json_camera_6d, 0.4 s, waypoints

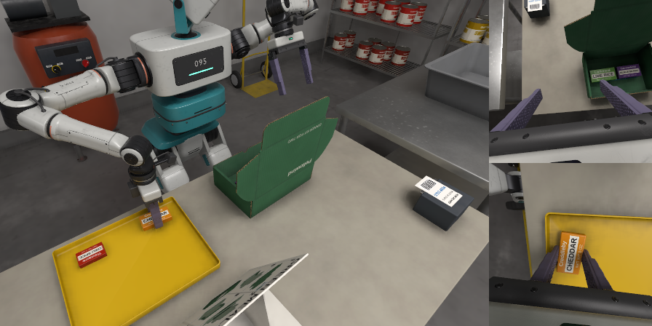R -273 166 896, -2 76 65, 51 57 -65, 49. L 180 -269 1015, 29 90 32, -76 41 -49, 128. Base. Camera 734, 1 -76 -65
{"right": {"position": [-0.273, 0.166, 0.896], "rotation": [0.861, -0.317, 0.398, 0.508, 0.566, -0.649], "gripper": 0.049}, "left": {"position": [0.180, -0.269, 1.015], "rotation": [0.577, 0.100, -0.811, -0.765, 0.415, -0.493], "gripper": 0.128}, "base": [0.000, 0.000, 0.000]}

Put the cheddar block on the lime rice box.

{"right": {"position": [-0.273, 0.131, 0.866], "rotation": [0.868, -0.305, 0.392, 0.496, 0.570, -0.655], "gripper": 0.039}, "left": {"position": [0.180, -0.268, 1.015], "rotation": [0.572, 0.084, -0.816, -0.765, 0.414, -0.494], "gripper": 0.128}, "base": [-0.001, 0.000, 0.000]}
